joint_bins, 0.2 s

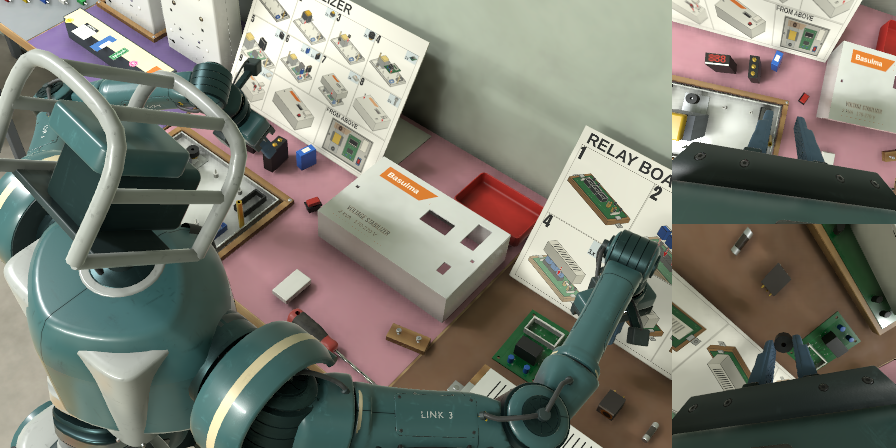R joints 70 46 -60 61 -110 96 128, 565 -414 83, 1 -1 -100, -88 48 -1, 25. L joints 63 54 -51 127 -117 100 61, 447 220 178, 43 -1 -90, 0 -100 1, 30. Torso joints 318. Base. Camera -254 -601 1214, 48 44 -76, 67 -74 0

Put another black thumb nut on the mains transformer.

135 131 127 143 129 140 120 1 128 128 128 128 128 128 128 70 128 128 128 128
